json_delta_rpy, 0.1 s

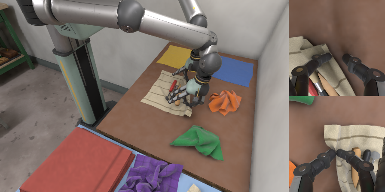R 657 -88 851, -16 -2 -99, -97 -19 16, 0, tips 0 -11 145, 23 87 141, 0 6 147, -23 87 141. L 614 111 824, 1 1 -100, 97 -25 1, 19, tips 0 19 145, 23 -102 129, 0 -17 146, -23 -103 129. Base. Camera 726 -655 1429, -34 63 -70, 89 45 -2

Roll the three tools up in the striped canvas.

{"left": {"position": {"x": -4.5, "y": 0.3, "z": 0.0}}}
